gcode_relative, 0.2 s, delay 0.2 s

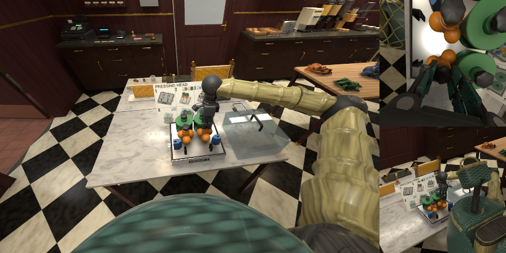R 611 -148 192, 0 0 -100, 99 -11 0, 35. Base. Camera 130 -8 692, 68 -7 -73, -10 -100 0

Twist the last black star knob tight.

G91 G1 X-0.2 Y-0.9 Z0.4 A0.0 B0.0 C-22.2 S0.5
